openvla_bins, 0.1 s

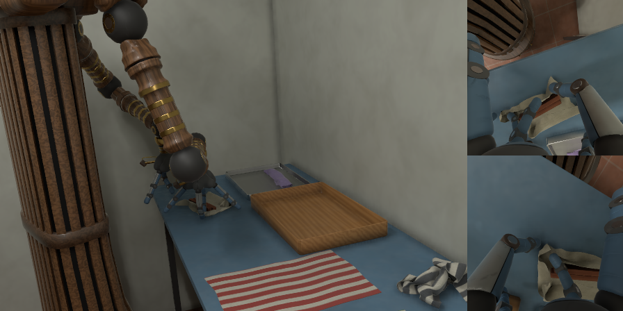R -122 224 1894, 8 96 26, 4 -27 96, 32, tips 0 -26 179, 146 0 158, 0 26 179, -144 0 160. L -244 150 2018, 16 93 32, -69 -12 71, 30, tips 0 25 179, 145 0 159, 0 -25 179, -145 0 158. Base. Camera 725, -8 -96 -26

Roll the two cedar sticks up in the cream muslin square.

128 128 128 128 128 128 34 128 130 128 128 128 128 128 126 128 128 128 128 128 128 128 128 128 128 39 128 128 128 128 128 128 128 128 128 128 128 128 128 128 128
